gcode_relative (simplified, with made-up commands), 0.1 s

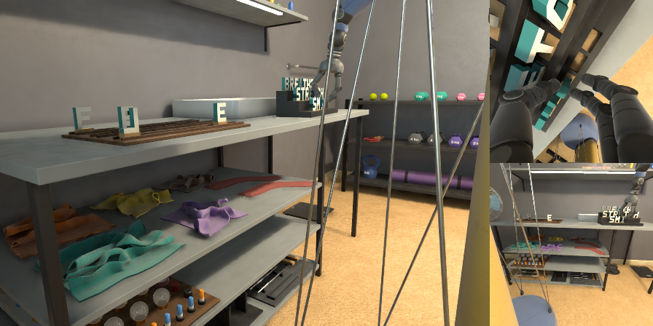R 621 -784 882, 19 3 -98, -80 -58 -17, 26, tips 0 -32 176, 15 26 178, -15 8 177. Base. Camera -118 645 906, 64 -74 -21, -76 -65 -2

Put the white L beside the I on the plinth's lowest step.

G91 G1 X0.1 Y0.5 Z4.5 A0.0 B0.0 C0.0 S30.0
